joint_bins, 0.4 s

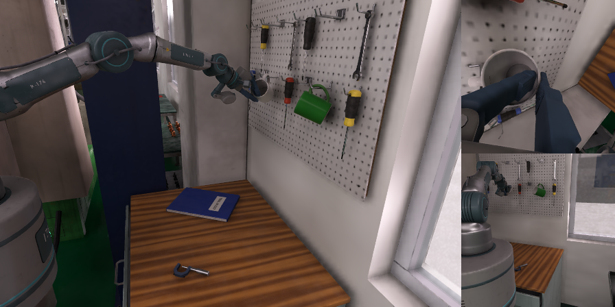R joints -13 61 41 -11 21 -59, 971 203 559, 82 12 -56, -57 23 -79, 6. Torso joints 521. Camera 305 -793 757, 45 82 -35, 88 -48 1

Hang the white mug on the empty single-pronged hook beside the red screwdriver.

128 135 124 101 118 145 0 128
